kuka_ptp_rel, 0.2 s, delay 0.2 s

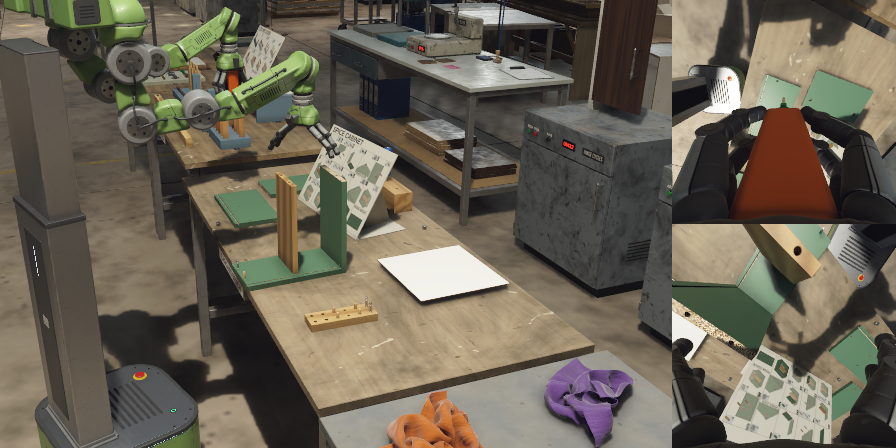R joints 20 2 83 30 116 153 -21, 523 -360 320, 0 0 -100, -44 90 0, 126, tips 19 -98 129, 18 99 131, -18 99 131, -18 -99 131. L joints 0 30 68 18 115 154 -63, 621 198 379, 0 0 -100, 100 3 0, 35, tips 19 24 145, 18 -26 146, -18 -25 146, -18 26 146. Torso joints 836. Base. Camera -731 -2084 988, 58 72 -39, 78 -62 0

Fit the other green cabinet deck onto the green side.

R: PTP_REL {A1 0.04, A2 -0.06, A3 0.06, A4 0.02, A5 0.00, A6 0.01, A7 -0.04}
L: PTP_REL {A1 -0.04, A2 -0.04, A3 0.13, A4 -0.05, A5 -0.06, A6 0.06, A7 -0.02}
L: GRIP(20.1)
L: SET_ring({ring_x 0.0, ring_y 0.0, ring_z 1.0})
SET_base({forward 40.0, left 47.7, turn_left 0.11})
